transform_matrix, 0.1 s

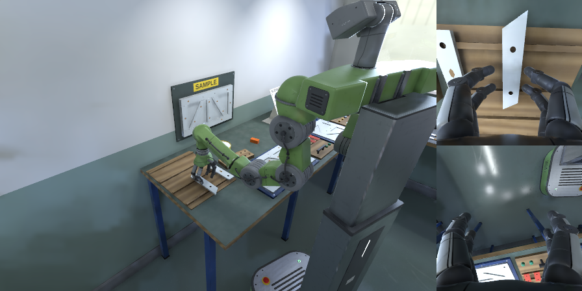R 150 -601 129, 0 0 -100, 0 100 0, 126, tips 18 -74 147, 18 74 147, -18 74 147, -18 -74 147. L 465 342 51, -1 -1 -100, -29 96 -1, 50, tips 18 32 146, 18 -33 146, -18 -33 146, -18 33 147. Base. Camera -414 728 809, 76 -40 -51, -47 -88 0
right matrix: -1.000 0.000 -0.002 0.150 0.000 1.000 0.002 -0.601 0.002 0.002 -1.000 0.129; gripper: 0.126; thumb: 0.018 -0.074 0.147; index: 0.018 0.074 0.147; middle: -0.018 0.074 0.147; ring: -0.018 -0.074 0.147
left matrix: -0.956 -0.294 -0.006 0.465 -0.294 0.956 -0.013 0.342 0.010 -0.011 -1.000 0.051; gripper: 0.050; thumb: 0.018 0.032 0.146; index: 0.018 -0.033 0.146; middle: -0.018 -0.033 0.146; ring: -0.018 0.033 0.147
base: 0.000 0.000 0.000

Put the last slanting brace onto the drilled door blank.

right matrix: -1.000 0.000 -0.001 0.150 0.000 1.000 0.002 -0.601 0.001 0.002 -1.000 0.129
left matrix: -0.955 -0.296 -0.004 0.465 -0.296 0.955 -0.005 0.347 0.005 -0.004 -1.000 0.048; thumb: 0.018 0.033 0.146; ring: -0.018 0.033 0.146
